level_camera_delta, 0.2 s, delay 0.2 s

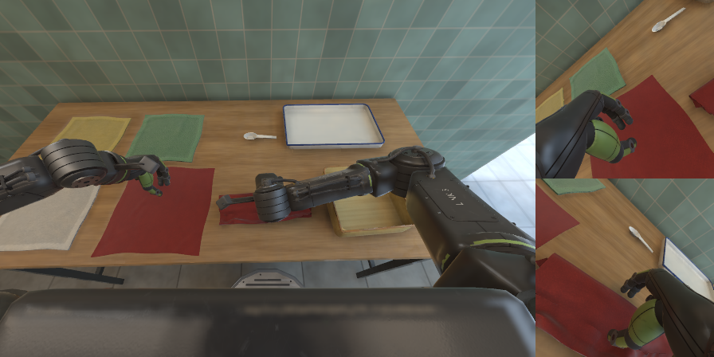R -11 545 277, 1 100 2, -6 -2 100, 62, tips 15 9 125, 24 86 126, 6 86 125, -10 40 66, -21 39 60. L -292 465 271, 3 99 -14, 1 -14 -99, 20, tips 15 -29 124, 24 -64 125, 6 -64 125, -10 -40 66, -21 -39 59. Base. Head 0 57. Camera 584, 0 84 54, 100 0 0

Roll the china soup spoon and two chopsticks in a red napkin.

R500500504500500500494t500500500i500498500m500499500r500500501l499500501 L500500500500500500501t500501501i500499500m500500500r500500500l500500500 B500500500
